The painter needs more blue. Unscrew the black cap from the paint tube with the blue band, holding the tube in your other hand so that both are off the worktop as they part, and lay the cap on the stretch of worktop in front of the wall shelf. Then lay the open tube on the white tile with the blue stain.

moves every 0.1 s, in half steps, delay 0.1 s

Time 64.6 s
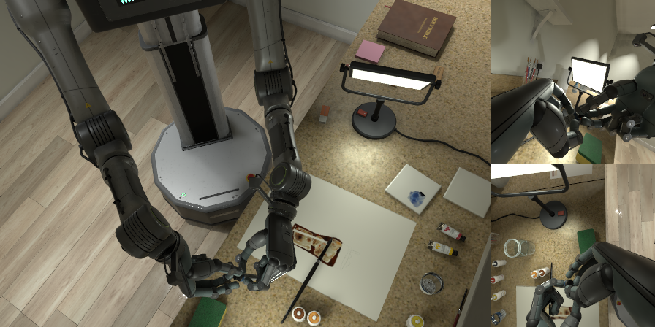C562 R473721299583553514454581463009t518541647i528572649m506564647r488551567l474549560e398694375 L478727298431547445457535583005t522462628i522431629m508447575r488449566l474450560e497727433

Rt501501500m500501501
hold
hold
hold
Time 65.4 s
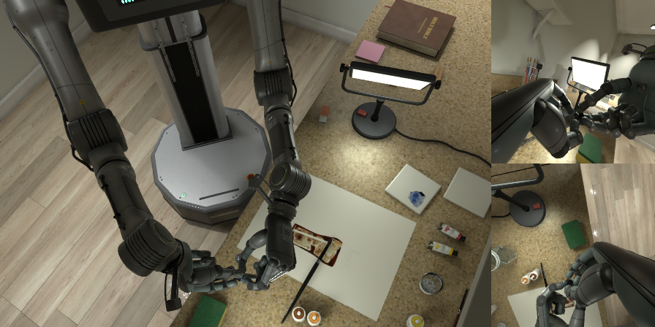C562 R473721299582555514446584488009t518541648i528571649m507565649r488548576l475546569e400685369 L478727298431547445457535583005t522462628i522431629m508447575r488449566l474450560e497727433

R499498503497498499500t500500499i500495500m500497500
Ri500495500
R500498504497498499500t500507498i499499499m500499499r500500499l500500499
R500498504495496498500t501513497i499498498m500497498r500500497l500500497
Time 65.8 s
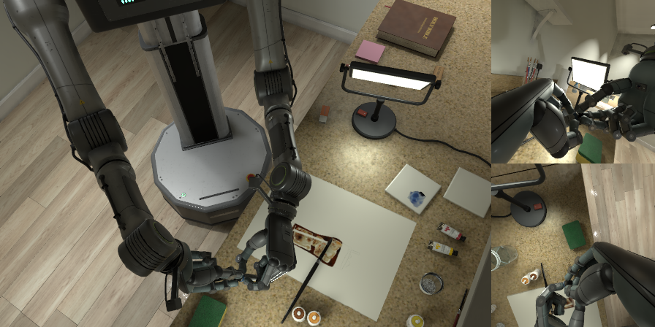C562 R473721299582555514446583487005t518541648i529566650m507562649r488548579l475546571e400685369 L478727298431547445457535583005t521461628i522431629m508447575r488449566l474450560e497727433

R500498504480488496500t501516496i498496498m500495498r500500496l501500497
R497498503462476493500t501509498i499496499m500496499r500500496l501501497
R497498503436458490500i499495498m499496498r500500497l501501497
R498498505416444483500t501509497i498493497r500500497l501501497
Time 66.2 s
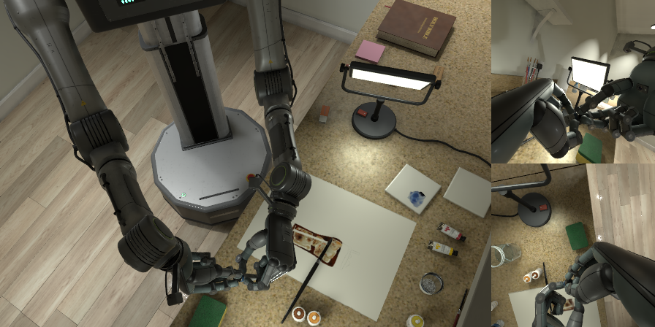C562 R473721299582555514449583476002t518545648i528568650m508561649r488548575l475547568e399689371 L478727298431547445457535583005t521461628i522431629m508447575r488449566l474450560e497727433

R498498505401436481500t501511497r500501497l500501497
R495498504397434481500t501512496r500501497l500500497
R495498504400436482500i499492498r500501497l500500497
R495500502404440482500r500501497l500501497
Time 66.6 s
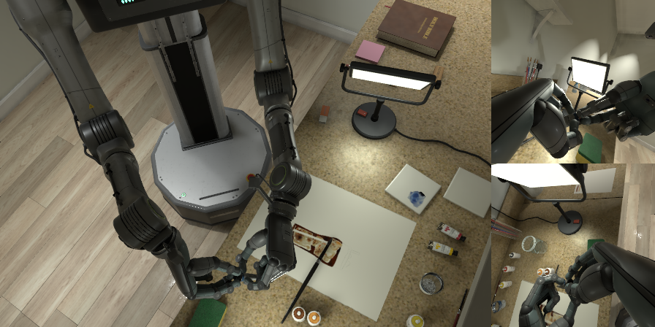C562 R473721299582555515468566432001t518545648i528568649m507560648r488549571l475548564e395705383 L478727298431547445457535583005t521461628i522431629m508447575r488449566l474450560e497727433

R495500502411444483500t501510497
R496500502420450484500i498491497r499501498
R496498502427454485500
R496498502433458484500
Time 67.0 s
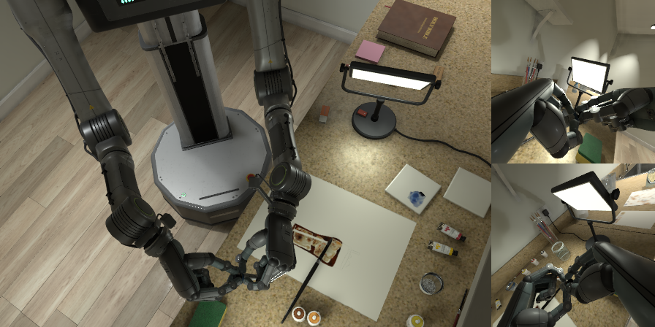C562 R473722300582556515505518402000t517547647i529568650m507560648r488550568l474549561e389715391 L478727298431547445457535583005t521461628i522431629m508447575r488449566l474450560e497727433

R496500500439462486500r500501499l500501499
R496500500441464487500
R496498502444466488500
R496498502445466490500
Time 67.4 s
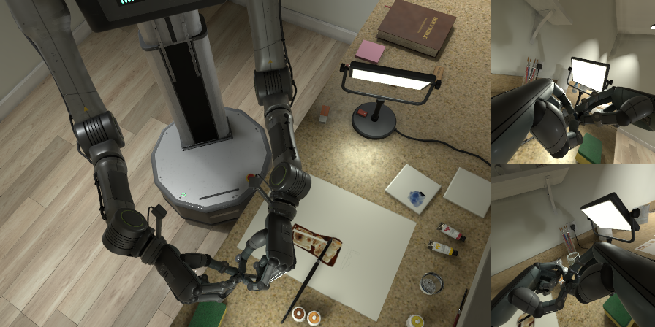C562 R473722300582555514528482406000t517547647i529568650m507560648r488551567l474550560e383717391 L478727298431547445457535583005t521461628i522431629m508447575r488449566l474450560e497727433

R498498501447466489500
R498498501447464489500
R498498501447464489500
R498498501447464489500
